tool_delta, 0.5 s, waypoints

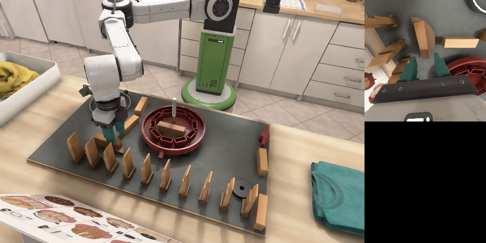R -182 529 486, 0 100 0, 32 0 95, 44. Base. Camera 614, 3 69 72, 100 -5 0

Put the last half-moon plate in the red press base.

R498500526500500500500
